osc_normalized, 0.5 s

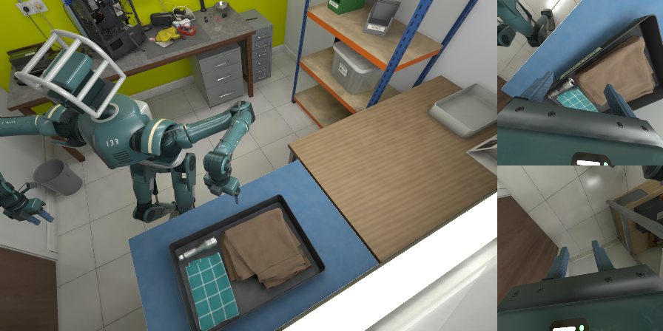R 402 -254 123, 14 8 -99, -44 90 1, 44. L 171 487 248, 2 0 -100, 19 98 0, 96. Base. Camera 502 697 1021, -52 -17 -84, -25 97 -4

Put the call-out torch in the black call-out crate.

[0.000, 0.000, 0.000, 0.000, 0.000, 0.000, 0.20, -0.475, 0.195, 0.112, -0.001, -0.028, 0.457, -1.00, 0.000, 0.000, 0.000]
